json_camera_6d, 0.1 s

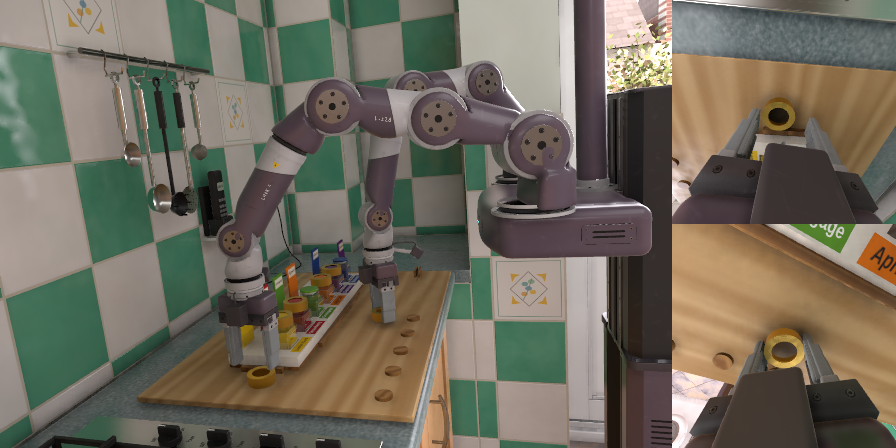R 108 202 1150, 10 98 17, -29 -14 95, 51. L -147 242 908, 9 98 17, -92 1 40, 66. Base. Camera 443, -10 -98 -18
{"right": {"position": [0.108, 0.202, 1.150], "rotation": [-0.953, 0.141, -0.266, -0.286, -0.140, 0.948], "gripper": 0.051}, "left": {"position": [-0.147, 0.242, 0.908], "rotation": [-0.389, 0.196, -0.900, -0.917, 0.013, 0.399], "gripper": 0.066}, "base": [0.000, 0.000, 0.000]}

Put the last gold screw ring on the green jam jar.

{"right": {"position": [0.096, 0.167, 1.170], "rotation": [-0.870, 0.163, -0.466, -0.486, -0.111, 0.867], "gripper": 0.041}, "left": {"position": [-0.147, 0.242, 0.908], "rotation": [-0.389, 0.196, -0.900, -0.917, 0.013, 0.399], "gripper": 0.066}, "base": [0.000, 0.000, 0.000]}
